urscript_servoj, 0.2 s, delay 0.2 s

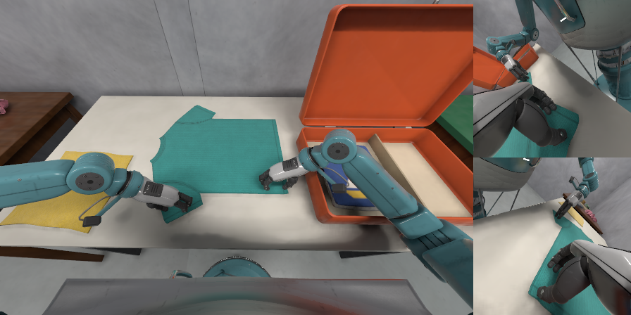R joints 34 38 -33 119 71 -83 -38, 397 -130 16, 0 0 -100, 4 100 0, 42, tips 15 18 125, 21 75 126, 4 76 125. L joints 84 72 -103 133 87 -40 -36, 326 188 16, 1 -1 -100, -3 100 -1, 41, tips 15 -19 124, 21 -75 125, 4 -76 125. Torso joints 228. Base. Head 0 54. Camera 174 0 491, 58 0 -81, 0 -100 0
servoj([0.5965, 0.6580, -0.5737, 2.0754, 1.2409, -1.4447, -0.6664]) # right
rq_move(143) # right
set_thumb([0.015, 0.018, 0.125]) # right
set_index([0.021, 0.075, 0.126]) # right
set_middle([0.004, 0.076, 0.125]) # right
servoj([1.4720, 1.2645, -1.8000, 2.3176, 1.5216, -0.6906, -0.6310]) # left
rq_move(145) # left
set_thumb([0.015, -0.019, 0.124]) # left
set_index([0.021, -0.075, 0.125]) # left
set_middle([0.004, -0.076, 0.125]) # left
set_torso([0.228])
set_base([0.000, 0.000, 0.0000])
set_head([0.0013, 0.9508])

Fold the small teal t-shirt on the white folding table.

servoj([0.5979, 0.6488, -0.5821, 2.0743, 1.2316, -1.4444, -0.6597]) # right
rq_move(255) # right
set_thumb([0.017, 0.050, 0.116]) # right
set_index([0.021, 0.053, 0.120]) # right
set_middle([0.004, 0.062, 0.122]) # right
servoj([1.4700, 1.2520, -1.7999, 2.3202, 1.5023, -0.6905, -0.6060]) # left
rq_move(255) # left
set_thumb([0.018, -0.051, 0.115]) # left
set_index([0.020, -0.052, 0.119]) # left
set_middle([0.004, -0.062, 0.122]) # left
set_head([-0.0010, 0.9500])
